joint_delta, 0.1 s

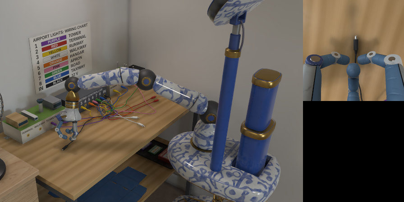R joints -28 59 16 44 4 74 55, 546 431 34, -13 30 -95, 93 -30 -22, 21, tips 0 -17 133, 16 8 133, 17 -10 96. Torso joints 394. Base. Camera -514 1360 960, 49 -74 -46, -82 -57 4

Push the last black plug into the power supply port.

R493516498488499494502500t500499500i500500500m500500500 B500500500
